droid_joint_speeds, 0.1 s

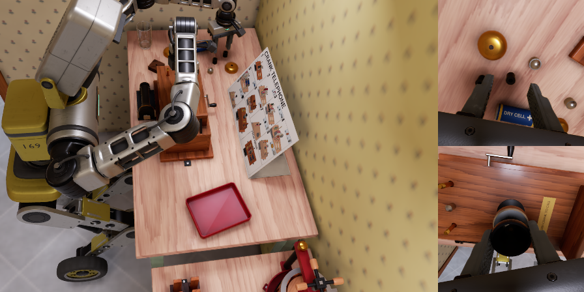R joints 111 -8 -82 74 -71 100 -115, 364 120 936, 0 0 -100, 35 -94 0, 45. L joints 107 48 -108 65 102 -91 -57, 540 371 842, 0 0 -100, -95 -30 0, 47. Torso joints 232. Base. Camera 253 -725 1844, 17 54 -83, 98 -16 10

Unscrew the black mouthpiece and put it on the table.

[-0.08, -0.01, 0.10, 0.00, -0.11, 0.09, -1.28, 0.68, 0.00, 0.00, 0.00, 0.00, 0.00, 0.00, 0.00, 0.57, 0.000, 0.000, 0.000, 0.00]
